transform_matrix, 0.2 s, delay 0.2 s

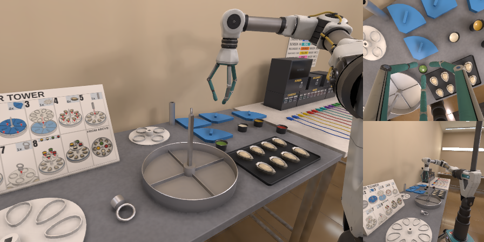R 426 -407 1021, 4 -4 -100, -100 -4 -4, 38, tips 0 -25 200, 22 13 200, -22 13 200. Base. Camera 215 384 1253, 42 -82 -38, -89 -46 1
matrix: 0.039 -0.998 0.041 0.426 -0.999 -0.040 -0.035 -0.407 0.037 -0.040 -0.999 1.021; gripper: 0.038; thumb: 0.000 -0.025 0.200; index: 0.022 0.013 0.200; middle: -0.022 0.013 0.200
base: 0.000 0.000 0.000

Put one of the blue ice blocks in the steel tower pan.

matrix: -0.030 -0.999 0.045 0.414 -1.000 0.030 -0.011 -0.452 0.010 -0.046 -0.999 0.997; index: 0.023 0.013 0.200; middle: -0.023 0.013 0.200
